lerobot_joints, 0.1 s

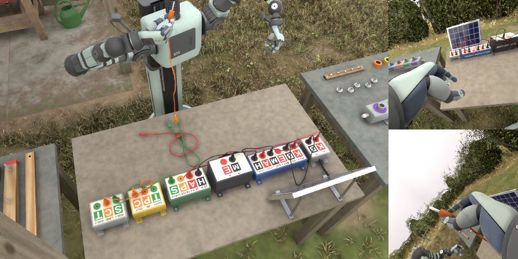R joints 149 77 73 106 1 -36 50, 383 -194 663, -26 92 28, 96 27 0, 6, tips 15 25 105, 14 48 106, 6 38 52, -9 36 46. L joints 160 17 -73 126 -70 -22 -21, 347 373 254, 6 -54 -84, -99 -12 0, 14, tips 13 -21 104, 13 -58 105, 5 -37 62, -8 -34 56. Torso joints 714. Base. Camera 1137 -600 1238, -49 32 -81, 55 83 0
{"right_j1.pos": 149.5, "right_j2.pos": 76.5, "right_j3.pos": 72.8, "right_j4.pos": 105.7, "right_j5.pos": 1.5, "right_j6.pos": -36.2, "right_j7.pos": 49.9, "right_grip.pos": 7, "right_thumb_x.pos": 14.9, "right_thumb_y.pos": 25.0, "right_thumb_z.pos": 104.6, "right_index_x.pos": 13.5, "right_index_y.pos": 48.2, "right_index_z.pos": 105.8, "right_middle_x.pos": 5.7, "right_middle_y.pos": 38.2, "right_middle_z.pos": 52.1, "right_ring_x.pos": -8.8, "right_ring_y.pos": 36.0, "right_ring_z.pos": 46.3, "left_j1.pos": 159.6, "left_j2.pos": 17.0, "left_j3.pos": -72.6, "left_j4.pos": 126.1, "left_j5.pos": -70.2, "left_j6.pos": -22.0, "left_j7.pos": -20.7, "left_grip.pos": 18, "left_thumb_x.pos": 12.6, "left_thumb_y.pos": -20.7, "left_thumb_z.pos": 104.4, "left_index_x.pos": 12.7, "left_index_y.pos": -58.2, "left_index_z.pos": 105.1, "left_middle_x.pos": 5.3, "left_middle_y.pos": -36.8, "left_middle_z.pos": 62.4, "left_ring_x.pos": -8.4, "left_ring_y.pos": -33.6, "left_ring_z.pos": 55.6, "t1.pos": 714.3, "forward.pos": 0.0, "left.pos": 0.0, "turn_left.pos": 0.0}

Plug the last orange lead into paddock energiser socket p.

{"right_j1.pos": 149.5, "right_j2.pos": 76.5, "right_j3.pos": 72.8, "right_j4.pos": 105.7, "right_j5.pos": 1.5, "right_j6.pos": -36.2, "right_j7.pos": 49.9, "right_grip.pos": 0, "right_thumb_x.pos": 15.2, "right_thumb_y.pos": 37.1, "right_thumb_z.pos": 101.4, "right_index_x.pos": 15.4, "right_index_y.pos": 36.3, "right_index_z.pos": 101.6, "right_middle_x.pos": 5.6, "right_middle_y.pos": 38.2, "right_middle_z.pos": 52.0, "right_ring_x.pos": -8.8, "right_ring_y.pos": 36.0, "right_ring_z.pos": 46.2, "left_j1.pos": 159.6, "left_j2.pos": 17.0, "left_j3.pos": -72.6, "left_j4.pos": 126.1, "left_j5.pos": -70.2, "left_j6.pos": -22.0, "left_j7.pos": -20.7, "left_grip.pos": 18, "left_thumb_x.pos": 13.0, "left_thumb_y.pos": -20.4, "left_thumb_z.pos": 104.4, "left_index_x.pos": 12.6, "left_index_y.pos": -57.9, "left_index_z.pos": 105.0, "left_middle_x.pos": 5.3, "left_middle_y.pos": -36.8, "left_middle_z.pos": 62.2, "left_ring_x.pos": -8.4, "left_ring_y.pos": -33.6, "left_ring_z.pos": 55.4, "t1.pos": 714.3, "forward.pos": 0.0, "left.pos": 0.2, "turn_left.pos": 0.0}
